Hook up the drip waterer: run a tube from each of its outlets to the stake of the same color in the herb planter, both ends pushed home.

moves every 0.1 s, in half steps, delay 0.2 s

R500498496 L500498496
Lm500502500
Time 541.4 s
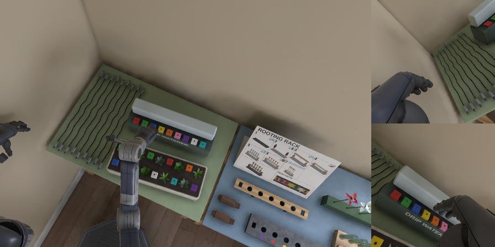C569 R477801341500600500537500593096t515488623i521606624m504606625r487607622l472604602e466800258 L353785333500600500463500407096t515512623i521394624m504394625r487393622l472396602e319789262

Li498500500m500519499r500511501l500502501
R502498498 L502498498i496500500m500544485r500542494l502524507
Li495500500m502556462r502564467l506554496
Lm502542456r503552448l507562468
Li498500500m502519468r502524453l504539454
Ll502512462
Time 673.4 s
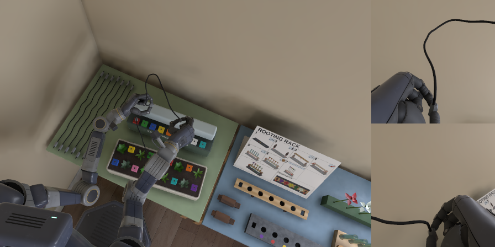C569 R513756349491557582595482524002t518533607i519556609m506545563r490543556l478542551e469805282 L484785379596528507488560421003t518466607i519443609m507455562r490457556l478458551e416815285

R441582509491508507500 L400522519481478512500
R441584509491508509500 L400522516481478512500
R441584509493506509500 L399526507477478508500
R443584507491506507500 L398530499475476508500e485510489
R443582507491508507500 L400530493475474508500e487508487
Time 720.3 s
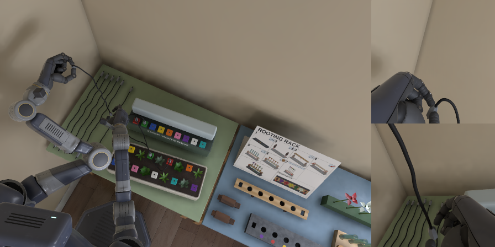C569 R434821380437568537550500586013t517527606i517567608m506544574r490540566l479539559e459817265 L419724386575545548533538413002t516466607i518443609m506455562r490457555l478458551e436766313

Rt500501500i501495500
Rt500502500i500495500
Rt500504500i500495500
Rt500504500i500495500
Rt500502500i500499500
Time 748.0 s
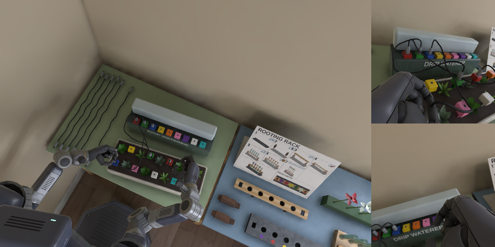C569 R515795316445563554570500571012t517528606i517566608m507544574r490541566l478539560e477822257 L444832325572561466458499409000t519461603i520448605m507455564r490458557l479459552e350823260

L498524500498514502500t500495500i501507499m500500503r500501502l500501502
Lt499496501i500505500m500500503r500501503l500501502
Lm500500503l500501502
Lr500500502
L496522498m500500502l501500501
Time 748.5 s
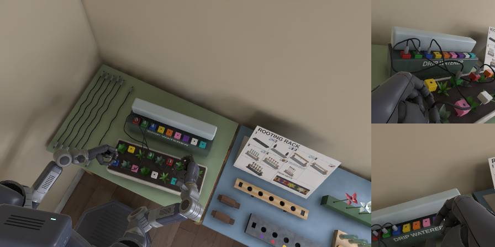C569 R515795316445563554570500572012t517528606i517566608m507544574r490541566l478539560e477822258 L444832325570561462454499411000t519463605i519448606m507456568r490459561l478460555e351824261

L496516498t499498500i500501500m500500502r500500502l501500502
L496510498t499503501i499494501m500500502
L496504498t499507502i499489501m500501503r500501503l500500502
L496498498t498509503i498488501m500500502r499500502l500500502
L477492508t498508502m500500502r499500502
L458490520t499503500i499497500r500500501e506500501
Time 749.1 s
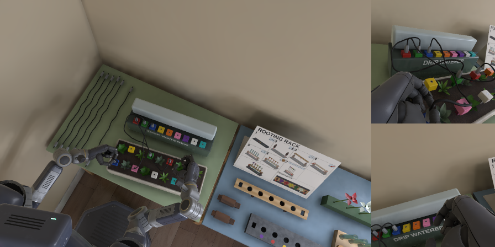C569 R515795316445563554570500572012t517528606i517566608m507544574r490541566l478539560e477822258 L443833325569561462453497412003t518467606i518440607m507457572r491460564l479461558e352824261

L464494517t500500499
hold
hold
hold
hold
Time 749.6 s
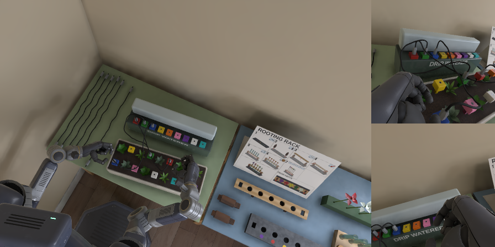C569 R515795316445563554570500571012t517528606i517566608m507544574r490541566l478539560e477822258 L437831329569561462453497412010t517471607i517435608m507457574r490460566l479461559e352824260

hold
L498502498
hold
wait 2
L509498493t500498499i500502499
L515498487t501493498i501506498m500500499r500500499l500500499
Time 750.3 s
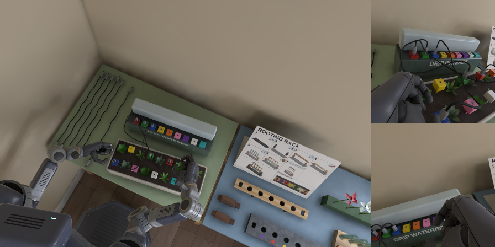C569 R515795316445563554570500571012t517528606i517566608m507544574r490541566l478539560e477822258 L437832328569561462453497412010t517471606i517435608m507457574r490460566l479461559e352824260

L517496485t500497499i500503499m499500500r499500500l500501500
L517496485t501493497i501506497m500500498r500500498l500500498
L517498487t500503501i500498501m500500501r500500501l500500501
L515498487
L509498491
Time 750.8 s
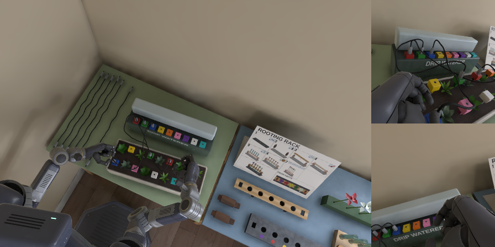C569 R515795316445563554570500571012t517528606i517566608m507544574r490541566l478539560e477822258 L441831326569561462453497412003t518466605i518439606m506457573r490460565l479461559e352824260

hold
hold
hold
Lt500496500i500504500
hold
Li500504500
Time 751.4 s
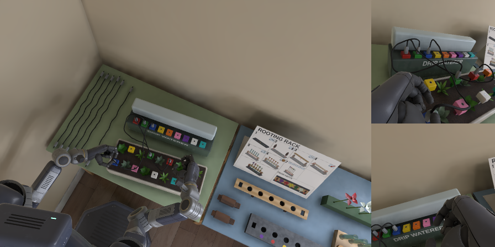C569 R515795316445563554570500571012t517528606i517566608m507544574r490541566l478539560e477822258 L443831325569561462453497412007t518469606i518437607m506457574r490460566l478461560e351824261

Lt500497500i501504500
Li501504500
Lt499501500i500504500
Lt499504500i500504500
Lt500504500i500504500
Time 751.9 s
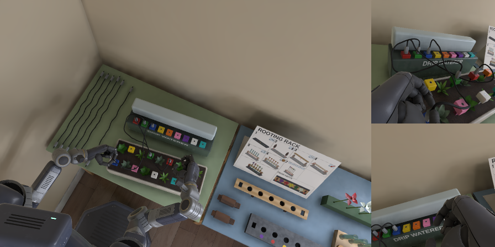C569 R515795316445563554570500571012t517528606i517566608m507544574r490541566l478539560e477822258 L443831325569561462453497412000t518464606i519444608m507457574r490460566l478461560e351824261

Li500504500
Li500504499
Li501504499
Li500502499
Lt500492497i501506496m500500499r500500499l501500499
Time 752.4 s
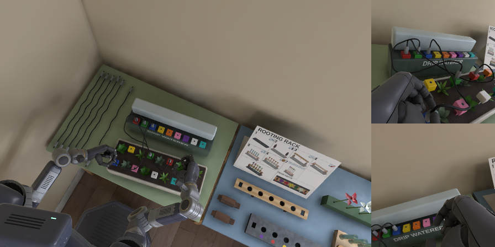C569 R515795316445563554570500571012t517528606i517566608m507544574r490541566l478539560e477822258 L443831325569561462453497412000t518468606i519449608m507457574r490460566l478461560e351824261

Lt502481491i504515489m500500497r500500497l501500497
Lt504473483i506522480
Lt503472481i506524478m500500497r500500497
Lt503473481m500500497r500500497l501500497
Li506524478m500500497
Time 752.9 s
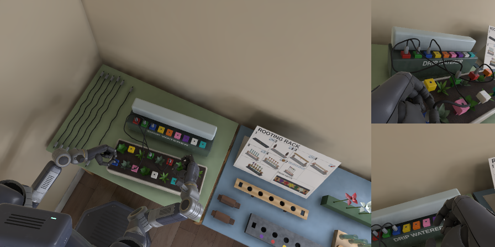C569 R515795316445563554570500571012t517528606i517566608m507544574r490541566l478539560e477822258 L443831325569561462453497412000t519463605i520451606m507457571r490460563l479461557e351824261

Li506523478m500500497r500500497
L500500498t503478485i505521482m500500497r500500497l500500498
L500502498t502482488i504518486m500500497l500500498
L502506498t501486491i503515489m500500497r500499497l500500498
L502512500500494502500t501487492i503514490m500500497l500499498
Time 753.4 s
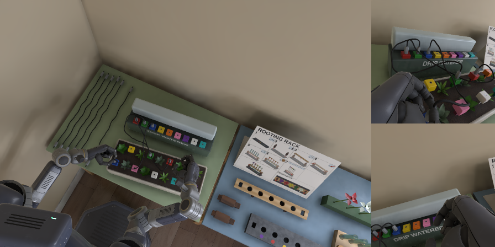C569 R515795316445563554570500571012t517528606i517566608m507544574r490541566l478539560e477822258 L443831325569561462453497412000t518462606i520451607m507457567r490460559l479461554e351824261

L500520500500484502500t502484490i504516488
L496528502t502481488i504518485m500499498r499499499
L496534502500506502500t502478486i505520483l500499499
L496540504498522504500t503475484i506521482m500499499r499499499
L496542504497528506500t503473482i506523480r500498499e533514519
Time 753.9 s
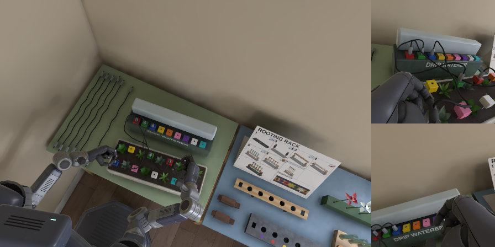C569 R515795316445563554570500571012t517528606i517566608m507544574r490541566l478539560e477822257 L444832325572560466459498409000t519463604i520452606m507456563r490459557l479460551e348822260

L496536504500516504500i506524479l500499500e511506511
L494536503500494504500
L492534503497478506500i506524480
L490532501497474506500t503473482
L492528501
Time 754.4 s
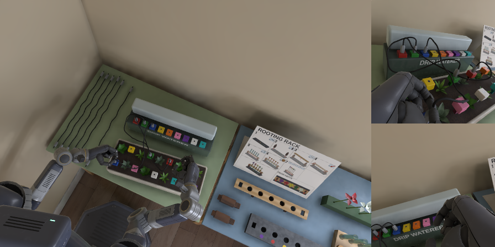C569 R515795315445563554570500572012t517528606i517566608m507544574r490541566l478539560e477822257 L444833325569560461452499413000t519463604i520452605m507455562r490457556l478458551e352824262

L496526502498506504500
L496526502498516504500
hold
L496526502i506524479
hold
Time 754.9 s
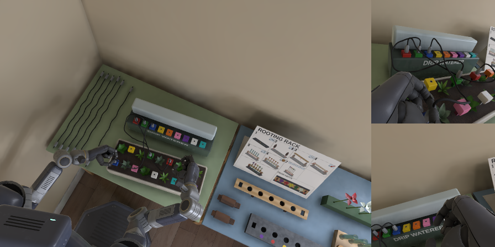C569 R515795316445563554570500571012t517528606i517566608m507544574r490541566l478539560e477822258 L444833325570560462454498411000t519462604i520452605m507455562r490457556l478458551e350823261

hold
Rt500499500i500501500 L496518502t503476484i505521482m500500501r500500501
L496512502t501488495i502507494m500501505r500501502l500501501
L496506502500502502500t499503502i498489501m499501509r500501505l500501504
L494500501t499510502i498483502m499501507r500502505l501502505
L485498507t498512503i497482502r500501504
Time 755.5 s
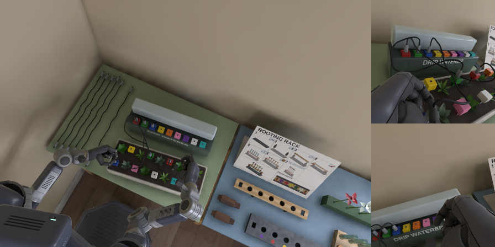C569 R515795316445563554570500571013t517528606i517567608m507544574r490541566l478539560e477822258 L444833325569561462454497411000t519463604i520451606m507456564r490457557l478458551e351824261

L475492512t498511502m500500502l500501502
L464482517t499503500i499497500m500500502r500500502l500500502e506500501
L458472520t500499499i500501500m500500504r500500502e516504503
L452458524m500500503r500500502
L449448530r500500502l500500502
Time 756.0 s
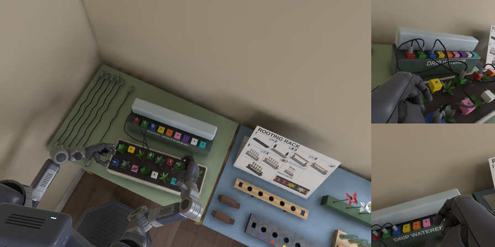C569 R515795316445563554570500571013t517527606i517567608m507544574r490541566l478539560e477822258 L437830328569561461453497412015t517474607i517432608m506457572r490459563l478460557e353824261

L456456524i500501500e615524518
L467470513500498502500e651514519
L473474510r500501501l501501501e664498532
L473470512e634486550
L471470512500498502500e594480556
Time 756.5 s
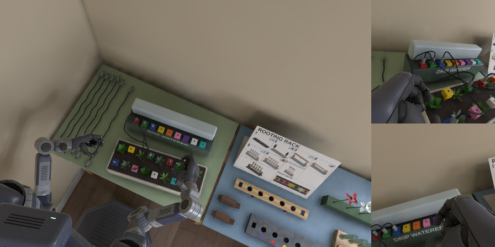C569 R515795316445563554570500571013t517527606i517567608m507544574r490541566l478539560e477822258 L427820334569561462454497411012t517472606i517433608m506457574r490459565l478460559e376828265

L465474511497486508500e559484541
L461478509497474514500e527492518
L459482505497466514500e502500498
L462486501497464512500e489504483
L466490499499464510500e478508470
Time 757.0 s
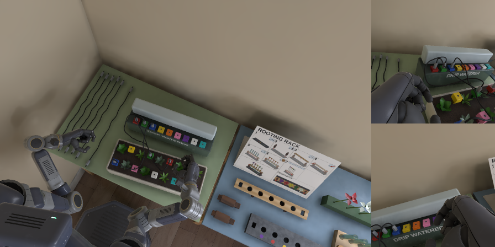C569 R515795316445563554570500571013t517527606i517567608m507544574r490541566l478539560e477822257 L418813338569565469464493407012t517472606i517434608m506457574r490460566l479461560e399825275

L466492501501464506500e481506462
L468496501504466502500e519494462
L474502500506468501500e561480463
L476506498506468499500e590464462
L476512496506466497500e612442461
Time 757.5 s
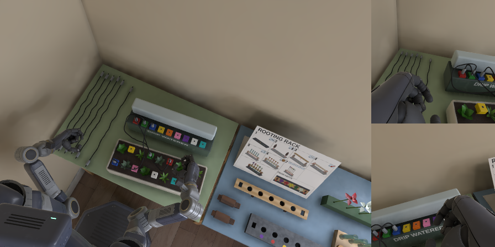C569 R515795316445563554570500571013t517527606i517567608m507544574r490541566l478539560e477822257 L408811340571570493498492400012t517472606i517434608m506457574r490460566l479461560e397825267

L474516496508464497500
L474518496508464497500
L476522498500468502500
L480528500489476515500
L482530504480482522500
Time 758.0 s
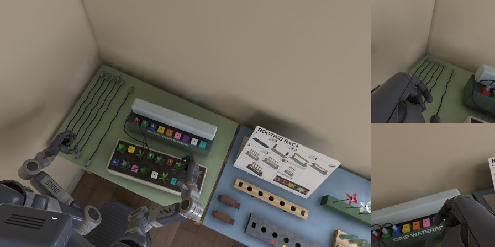C569 R516795316445563554570500571013t517527606i517567608m507544574r490541566l478539560e477822257 L402814341571567521530498405012t517472606i517434608m506457574r490460566l479461560e424810256

L483530507478482526500
L484530505478482526500
L484528503476484526500
L484528505476484526500
L484530505476484526500
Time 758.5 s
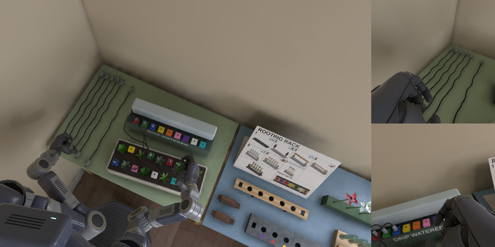C569 R515795316445563554570500571013t517527606i517567608m507544574r490541566l478539560e477822257 L397822342553582521549491413012t517472606i517434608m506457574r490460566l479461560e429804252

L484530505478484526500e507496511
L484530505478484526500e495508510
R496498504500502500500 L484530503476484526500e497508516
R489498513500506500500 L484528503476484526500
R480498522498512498500 L484528505478484526500
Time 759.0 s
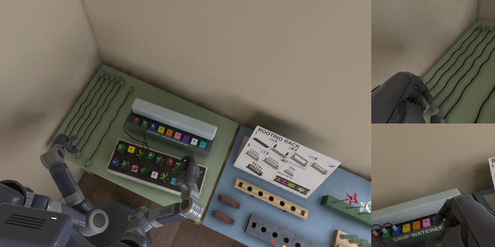C569 R515795316445563554570500571013t517527606i517567608m507544574r490541566l478539560e477822258 L392831343529595507564487424012t517472606i517434608m506457574r490460566l479461560e431803255

R475496532496516498500 L484530505478484526500
R470494542496520498500 L484530505478484526500
R466494549496524498500 L484528505476484526500
R459496557496528498500 L484528505476484526500
R456494562496530498500 L484530505478484524500
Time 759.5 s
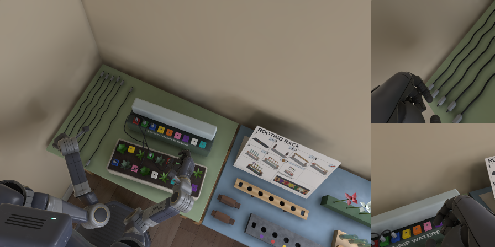C569 R511794324452565559578501563013t517527606i517567608m507544574r490541566l478539560e473823256 L388839344505599488578489438012t517472606i517434608m506457574r490460566l479461560e432803262

R454494562496530496500 L484530505480484524500
R459494559496528496500 L486526505480486522500
R463494553496526498500 L490528503482488519500
R468494545496524498500 L492536501487492513500
R475496536496520498500 L494542499491494509500
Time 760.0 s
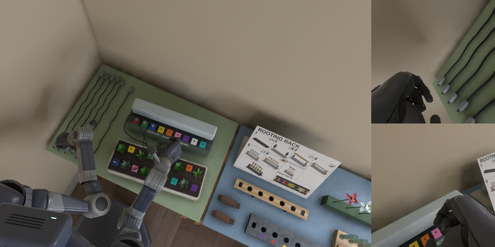C569 R500793341471569566592501540013t517527606i517567608m507544574r490541566l478539560e465822257 L383847345486593467588496452012t517472606i517434608m506457574r490460566l479461560e432804272

R479496528498514498500 L496540498
R486496519500510498500 L498528498
R494498505 L500512498
hold
L500500498500500500500
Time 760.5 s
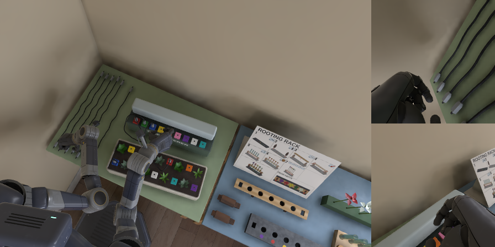C569 R494792351483571569597500524013t517527606i517567608m507544574r490541566l478539560e460818263 L381857345481589459590500457012t517472606i517434608m506457574r490460566l479461560e429807276

hold
hold
L500502500496500502500
L502508500490500505500
L504514500485498507500
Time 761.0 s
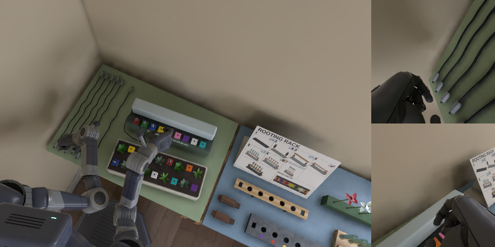C569 R494792351484571569597500524013t517527606i517567608m507544574r490541566l478539560e460818263 L381857345481589459590500457012t517472606i517434608m506457574r490460566l479461560e429807276

L504516502483498509500
L504518502481500508500
L504520500481500508500
L504522500483498509500e497492536
L502524500488498505500
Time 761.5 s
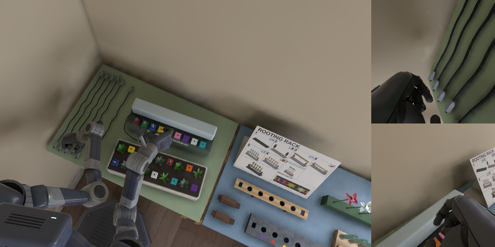C569 R494792351484571569597500524013t517527606i517567608m507544574r490541566l478539560e460818263 L382861345475581447591500458012t517472606i517434608m506457574r490460566l479461560e428806283

L502526500494500501500
L500524498498500500500
L504518494496498498500
L508514495492496495500
L512512495491496493500
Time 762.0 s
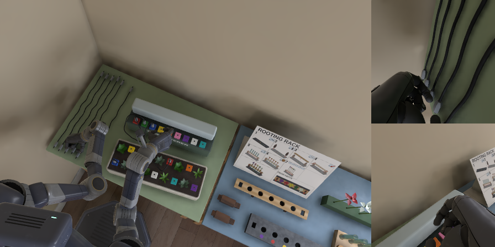C569 R494792351484571569597500524013t517527606i517567608m507544574r490541566l478539560e460818263 L383867345472574439591499458012t517472606i517434608m506457574r490460566l479461560e426806290

L512512495491498491500
L506508495494498496500
Lt501501501
L502506496498500498500
hold
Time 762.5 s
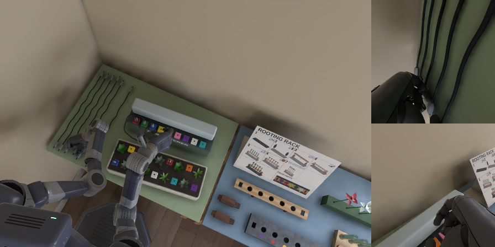C569 R494792351484571569597499524013t517527606i517567608m507544574r490541566l478539560e460818263 L385869344477571433592493461012t517472606i517433607m506457574r490460566l479461560e426804294

R500498500 Li500502500
Lt501497501i501504501
Lt501496500i501505500
hold
Lt500497500i500505500
